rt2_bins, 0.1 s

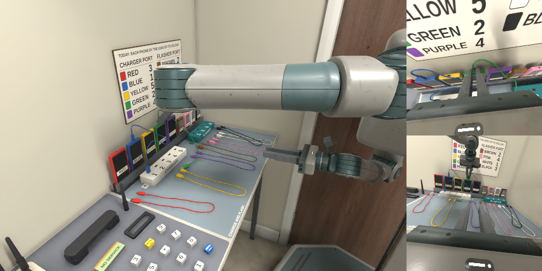R 370 133 113, 96 28 -9, 28 -96 1, 26. L 786 323 176, 66 24 -72, 34 -94 1, 11. Base. Camera 7 814 569, 64 -61 -46, -69 -72 -1

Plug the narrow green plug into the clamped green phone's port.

0 128 128 128 128 128 128 204 128 128 130 128 128 128 255 128 128 128
